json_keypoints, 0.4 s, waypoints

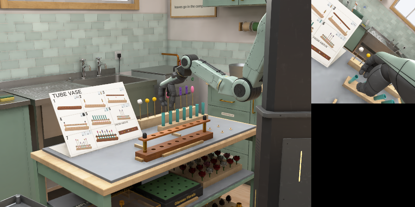R 523 424 164, 3 3 -100, 72 69 4, 27, tips 19 33 149, 31 79 150, 8 79 150, -13 48 79. Base. Camera -1382 484 592, 98 0 -22, 0 -100 -1
{"arm": {"points": [519.4, 421.0, 283.9, 506.0, 408.1, 163.1, 539.6, 440.3, 164.9], "thumb": [19.4, 33.3, 148.8], "index": [30.8, 79.0, 150.1], "middle": [7.7, 78.9, 150.0], "ring": [-13.2, 48.5, 79.4]}, "base": [0.0, 0.0, 0.000]}

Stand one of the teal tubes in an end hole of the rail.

{"arm": {"points": [532.1, 442.3, 238.2, 519.8, 430.2, 117.1, 553.1, 462.7, 119.5], "thumb": [19.4, 34.1, 148.4], "middle": [7.7, 78.7, 150.3], "ring": [-13.2, 48.3, 79.0]}}
